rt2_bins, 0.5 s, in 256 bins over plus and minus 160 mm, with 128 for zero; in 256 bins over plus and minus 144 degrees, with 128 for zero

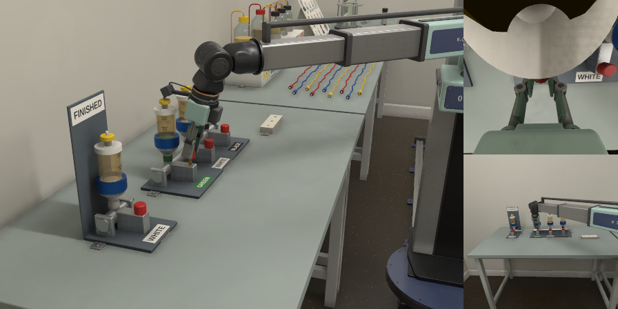R 636 -701 91, -1 -28 -96, -100 0 1, 23. Base. Camera 1717 -230 560, -88 -30 -38, -32 95 0

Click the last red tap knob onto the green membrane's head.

0 128 127 121 128 128 128 219 128 128 128
